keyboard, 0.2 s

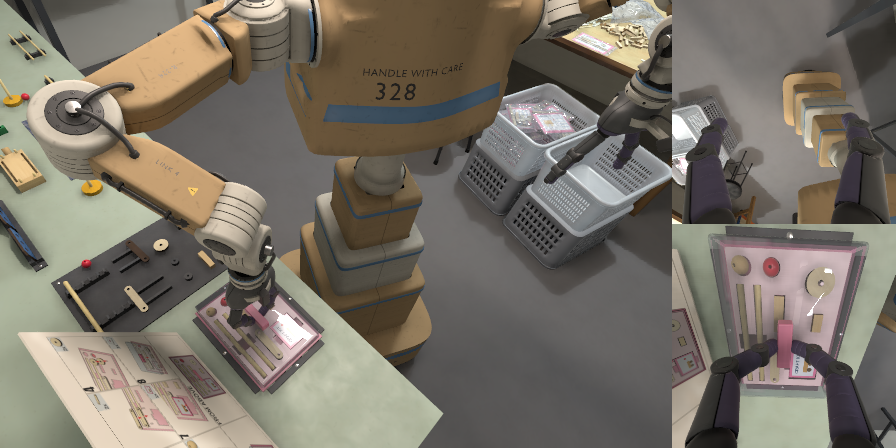R -94 713 325, 0 100 -1, 70 0 72, 9, tips 0 -13 145, 0 13 146. L 477 467 507, 0 100 0, -95 0 -31, 126, tips 0 75 146, 0 -74 147. Base. Camera 757, 6 79 61, 100 -8 0

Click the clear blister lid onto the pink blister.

R> a1 f3 x9
